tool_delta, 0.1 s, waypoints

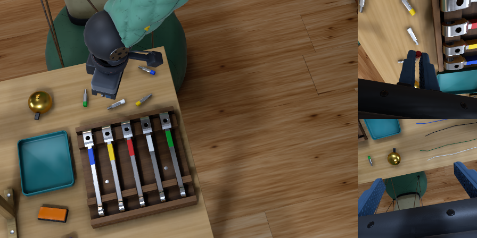R -452 802 504, 0 100 0, -97 0 -23, 110. L -182 978 544, -13 99 3, -21 0 -98, 8. Camera 1071, -4 90 44, 100 4 0

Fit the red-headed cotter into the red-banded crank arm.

R500500500500500500500 L503514485501519518492
